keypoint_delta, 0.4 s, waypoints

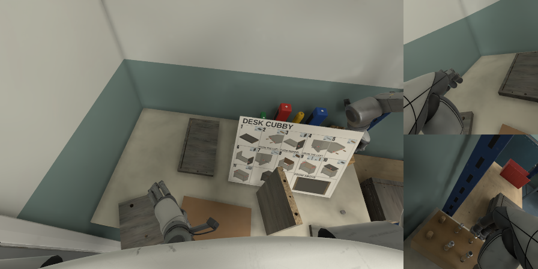R 623 717 433, -20 98 4, 96 20 -19, 55, tips 13 16 134, 25 87 136, 6 87 136, -11 87 131. L -82 644 146, 7 97 25, 65 14 -75, 104, tips 6 39 115, 25 -142 111, 7 -143 113, -11 -144 108. Base. Head -5 56. Camera 1587, 0 83 56, 100 0 0

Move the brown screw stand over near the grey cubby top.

R500476501515503496486497501t504545486i498473495m500484496r500493499 L500500500t500500500r500500500 B500500500
